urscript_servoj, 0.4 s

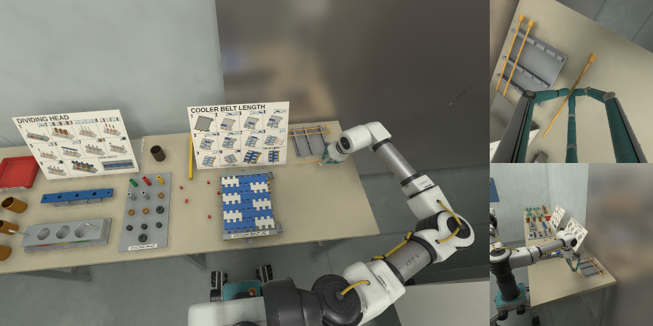R joints 73 73 -71 91 -100 75 16, 577 -430 49, 27 0 -96, -96 -2 -27, 3, tips 0 -10 199, 6 4 199, -5 4 199. Torso joints 365. Base. Head -6 60. Camera 68 -18 993, 49 -4 -87, -10 -99 -1
servoj([1.2743, 1.2762, -1.2475, 1.5899, -1.7513, 1.3171, 0.2860])
rq_move(251)
set_thumb([0.000, -0.010, 0.199])
set_index([0.006, 0.004, 0.199])
set_middle([-0.005, 0.004, 0.199])
set_torso([0.365])
set_base([0.000, 0.000, 0.0000])
set_head([-0.1003, 1.0505])

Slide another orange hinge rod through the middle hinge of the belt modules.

servoj([1.2554, 1.3432, -1.2434, 1.8421, -1.7108, 1.4665, 0.4771])
rq_move(255)
set_thumb([0.000, -0.004, 0.197])
set_index([0.002, 0.001, 0.197])
set_middle([0.000, -0.002, 0.197])
set_base([0.000, 0.000, -0.0003])
